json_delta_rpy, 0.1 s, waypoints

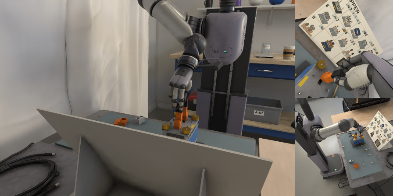R 519 -44 928, 3 -8 -100, 100 -6 3, 12, tips 13 26 105, 20 50 106, 6 51 105, -8 36 47. Base. Camera 1098 141 1146, -85 -43 -31, -45 89 0

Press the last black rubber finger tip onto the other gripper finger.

{"arm": {"position": {"x": 0.4, "y": -0.2, "z": -0.4}, "rotation": {"roll": 0.7, "pitch": -0.2, "yaw": 0.5}, "thumb": {"thumb_x": 0.1, "thumb_y": -1.2, "thumb_z": 0.0}, "index": {"index_x": -0.3, "index_y": 1.6, "index_z": -0.2}, "middle": {"middle_x": 0.2, "middle_y": 0.7, "middle_z": -0.3}, "ring": {"ring_x": 0.0, "ring_y": -0.4, "ring_z": 0.3}}, "base": {"forward": 0.0, "left": -0.3, "turn_left": 0.0}}
